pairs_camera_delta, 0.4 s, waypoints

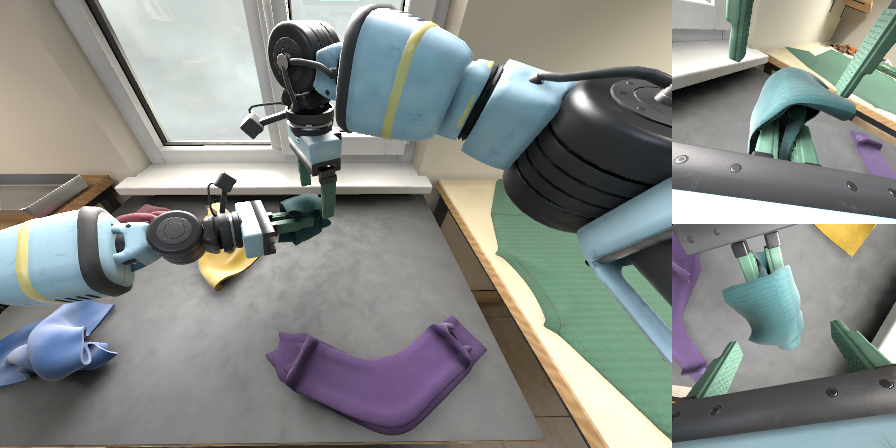R -38 -56 422, 0 73 68, -44 -62 65, 100. L -60 -10 443, 88 -16 44, 45 54 -71, 11. Base. Head 0 43. Camera 609, 0 -73 -68

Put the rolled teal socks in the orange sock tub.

R: position x=+0 y=+27 z=+24 | L: rotation rx=-0.2 ry=+0.0 rz=-0.1 grip=-4 | base forward=+0 left=+0 turn_left=+0.0
